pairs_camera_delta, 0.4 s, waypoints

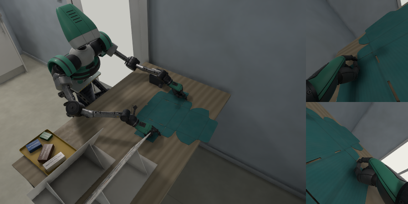R -18 217 1401, 25 75 61, 92 1 -38, 0, tips 33 78 94, 27 110 121, 5 41 64, -10 38 59, -22 37 54. L 197 -33 1659, 22 76 61, -91 -7 41, 0, tips 33 -78 94, 29 -110 121, 5 -40 64, -10 -38 59, -22 -37 55. Base. Camera 1931, -1 -73 -69

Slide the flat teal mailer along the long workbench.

R: position x=-47 y=+8 z=-5 rotation rx=+0.3 ry=-0.5 rz=+0.4 thumb thumb_x=+0 thumb_y=+0 thumb_z=+0 index index_x=+0 index_y=-3 index_z=+1 middle middle_x=+0 middle_y=+0 middle_z=+1 ring ring_x=+0 ring_y=+0 ring_z=+0 little little_x=+0 little_y=+0 little_z=+0 | L: position x=-23 y=+19 z=-16 rotation rx=+0.4 ry=+1.0 rz=+1.9 thumb thumb_x=+0 thumb_y=-1 thumb_z=+0 index index_x=+1 index_y=+4 index_z=+1 middle middle_x=+0 middle_y=+0 middle_z=+0 ring ring_x=+0 ring_y=+0 ring_z=+0 little little_x=+0 little_y=+0 little_z=+0 | base forward=+0 left=+0 turn_left=+0.0
